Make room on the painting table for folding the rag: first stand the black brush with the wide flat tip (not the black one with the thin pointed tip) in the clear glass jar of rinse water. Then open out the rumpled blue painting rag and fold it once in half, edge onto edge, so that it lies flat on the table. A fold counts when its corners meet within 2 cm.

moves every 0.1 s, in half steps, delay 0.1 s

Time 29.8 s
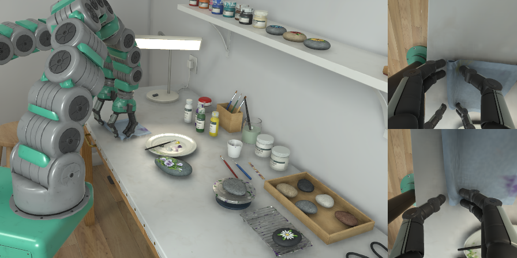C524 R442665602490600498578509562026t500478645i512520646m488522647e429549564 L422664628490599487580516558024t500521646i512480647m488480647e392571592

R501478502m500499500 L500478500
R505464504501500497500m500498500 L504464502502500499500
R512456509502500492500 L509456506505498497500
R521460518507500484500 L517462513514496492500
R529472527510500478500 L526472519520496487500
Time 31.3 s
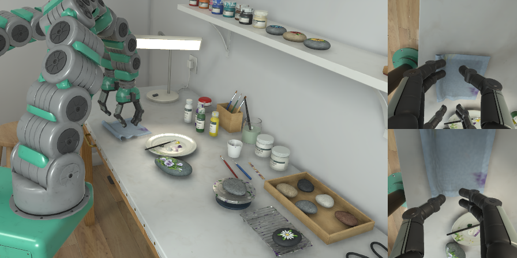C524 R449657607505600504580494560024t500478645i512520646m488520647e424545561 L429656633498600499580502560024t500521645i512480647m488480647e392561587

R514546508500504500500 L519546512
R507538503 L509536506502502499500
R503530498e499526503 L503532501
R502516499 L500518500
L500508500
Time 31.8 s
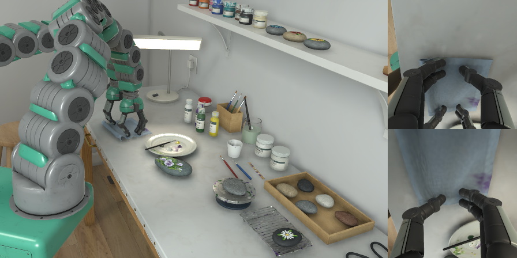C524 R452666609505600504581494558024t500479645i512520646m488520647e428553564 L432666635499600500581501558024t500521645i512480647m488480646e395572590

hold
R500506500
hold
R505506504 L504504502t500501500
R511504507t500499501 L510504508
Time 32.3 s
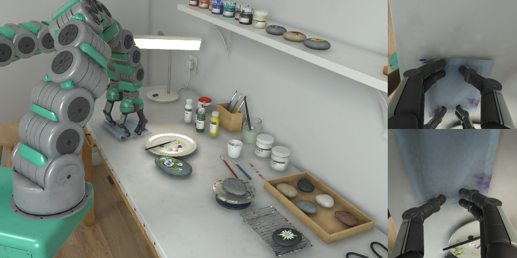C524 R452666609505600504581494558024t500479645i512520646m488520647e428554564 L432666635499600500581501558023t500520645i512480647m488480646e395573590

R519502512 L517502513
R521502515 L524502516t500502501
R523502519t500500501 L525504517
R523502519 L524504516t500502501i500500499
R524502516 L524502516
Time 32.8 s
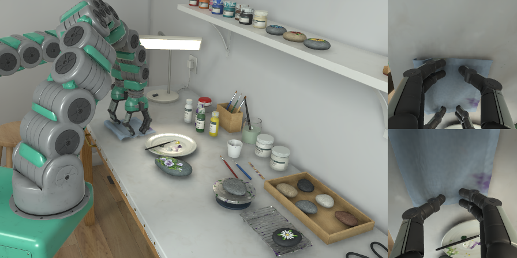C524 R457666612504600503581494558025t500478646i512520646m488520647e433555566 L437666638499600500581501558024t500520645i512480647m488480646e397579592

R520500513 L519504512
R514500510t500501500 L511504507
R506502506 Li500500501
hold
L501502502
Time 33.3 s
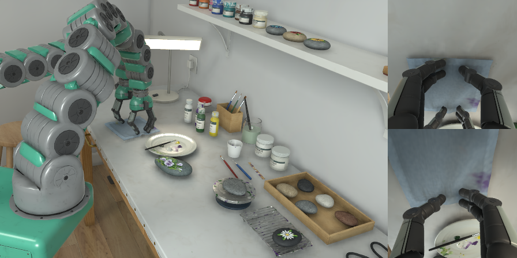C524 R460666614505600503581494558024t500479646i512520646m488520647e438556567 L440666640499600500581501558024t500521645i512480646m488480646e400588594

hold
L501500502
L500494500e503488498
L499494498t500502501e506478494
L496496498e506474494
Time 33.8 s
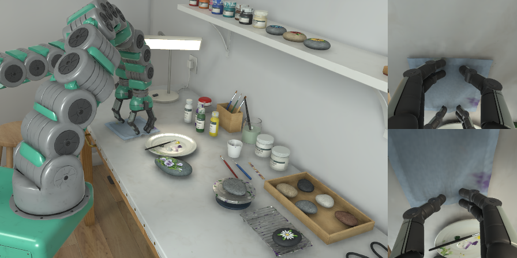C524 R460666614505600504581494558024t500479646i512520646m488520647e438556567 L440665640499600500581501558025t500522646i512480647m488480646e400588594

L497506495t500499500e504486495
L498510497e502498499
L502508499t500498499e502504499
L500508500e503504501
Le503506501
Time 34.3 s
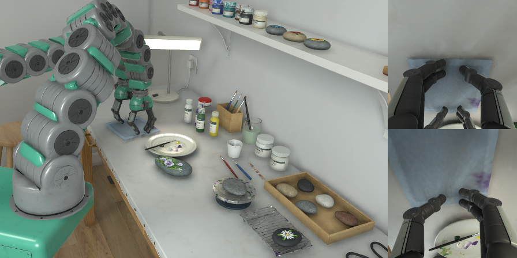C524 R460666614505600503581494558024t500479646i512520646m488520647e438556567 L440666640499600500581501558024t500521645i512480647m488480646e401584593

hold
Rt500502500i500499500m500498500 Lt500498500i500502500m500501500
Rt500506500i500496500m500495500 Lt500495500i500505500m500505500
R499504503 L500506500
Rt500505500i500496500m500494500 L500504500t500496500i500505500
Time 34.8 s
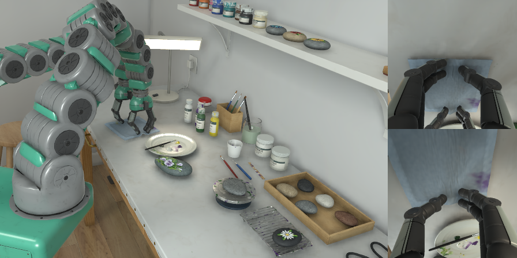C524 R460666614505600504581494558016t500484646i512518646m488516647e438556567 L440666640499600500581501558017t500518645i512483647m488483646e401584593

Rt500505500i500495500m500494500 Lt500496500i500505500m500504500
R501504502t500505500m500494500 Lt500496500i500505500m500504500
Rt500505500i500495500m500494500 Lt500496500i500505500m500504500
R498506501t500505500i500495500m500494499 Lt500496500i500505500m500504500
R498506501t500499500i500495500m500493499 Lt500496500i500505500m500504500
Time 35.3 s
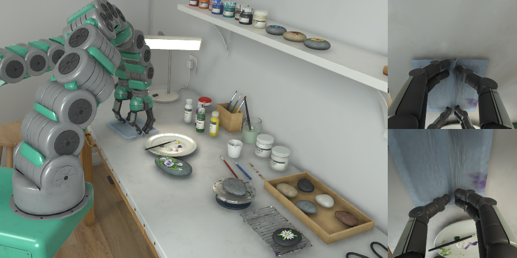C524 R460666614505600504581494558007t500488646i512512647m488512648e438556567 L439666640499600500581501558009t500514645i512488647m488487646e401584593

Rt500499500i500495500m500497499 Lt500496500i500506500m500504500
Ri500495500 Lt500495500i500506500m500505500
Ri500495500 Lt500497500i500506500m500505500
Ri500494500 Lt500500499i500507500m500506500
Ri500494499 Lt500500499i500507499m500507499
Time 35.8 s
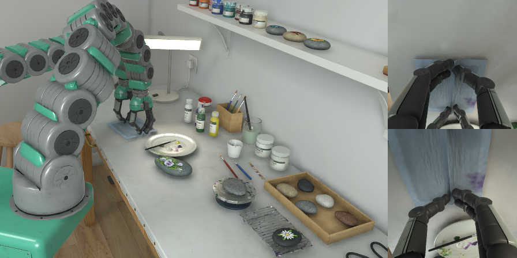C524 R460666614505600504581494558005t500488646i512507647m488512648e438556567 L439666640499600500581501558003t500512646i512494648m488490648e401584593

Ri500493499 Li500503499m500507499
Rt500509496i500492496m500491496 Lm500507499
Rt500520491i500485492m500483493 L502504499t500499500m500507499
Rt500528484i500478487m500477488 Lt500490496i500510496m500508496
Ri500479488 L500506500t500480490i500518491m500515491
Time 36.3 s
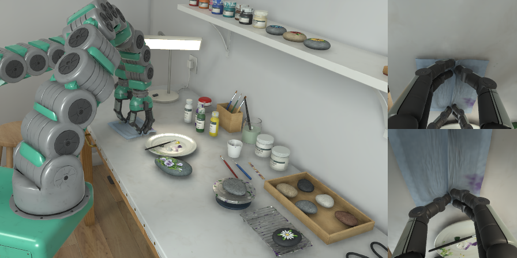C524 R460666614505600504581494558000t500490645i512504647m488506645e438556567 L440666640499600500581501558001t500514646i512496647m488496648e401584593

Rm500481490 Lt500471483i500525486m500522487
R500506500 Lm500520488
Lm500519489
L501504502
hold
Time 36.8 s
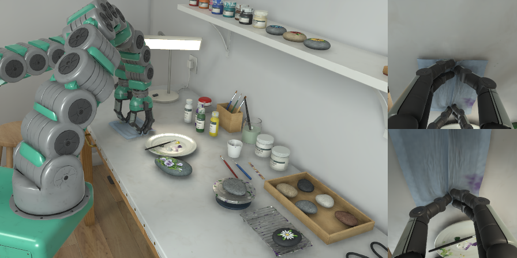C524 R460666614505600504581494558000t500490644i512504646m488506645e438556567 L440666640499600500581501558000t500511645i512497647m488498646e401584593

hold
R500488500 L498486501502500496500
R500468500 L498466501506500494500
R500446500502500496500 L498444501506500494500
R499432498506500494500 L498430501503500493500
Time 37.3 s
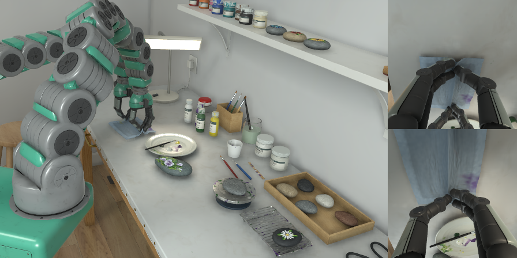C524 R460661614506600504581493558000t500491644i512504646m488506645e436552565 L440660640502600502581497558000t500511645i512497647m488498645e399575591

R495424496513500490500 L493428500502500487500
R493430493518500484500 L491432496503502479500
R492448491521500480500 L491442496509502476500
R489468490520500478500 L491464496510500475500
R490488492519500477500 L490486495513500475500
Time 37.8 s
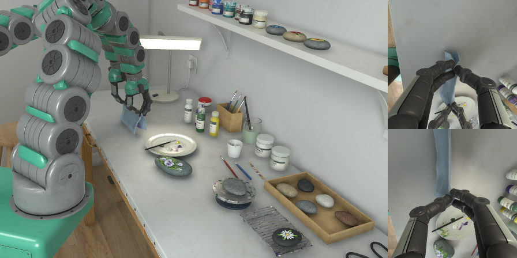C524 R459646613517597518579476556000t500491644i512504646m488506645e423542557 L439646639516598506580483557000t500511645i512497647m488499645e392558588

R493500493516500476500 L490496495516500476500
R494504494511500484500 L492504495511500484500
R498502497506500491500 L496500498506500491500
hold
hold
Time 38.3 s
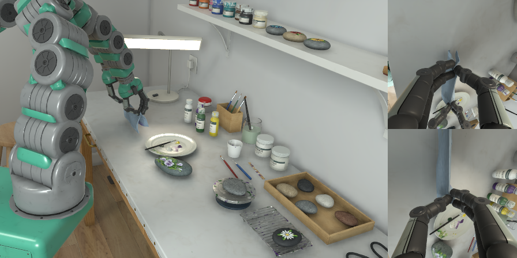C524 R458645612529591528575460553000t500491644i512504646m488506645e409542552 L437645638530594515577467555000t500511645i512497647m488499645e384549583

L499500503
hold
R500502500
hold
R500500500
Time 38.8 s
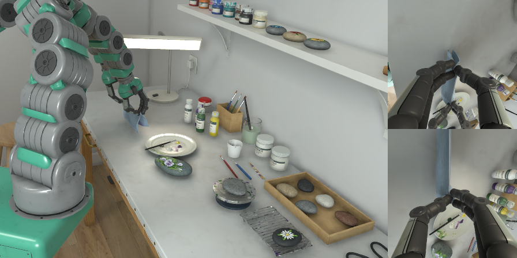C524 R458645612530591528575460553000t500491644i512504646m488506645e409543552 L437645638530594515577467555000t500511645i512497647m488499645e384549583

hold
hold
hold
hold
hold
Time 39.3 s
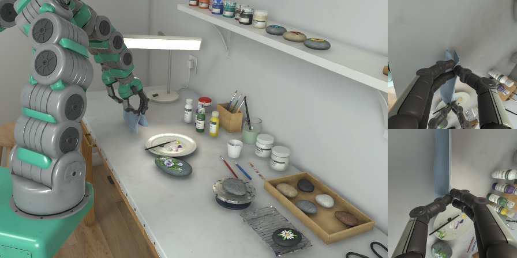C524 R458645612530591528575460553000t500491644i512504646m488506645e409543552 L437645638530594515577467555000t500511645i512497647m488499645e384549583

hold
hold
hold
hold
hold
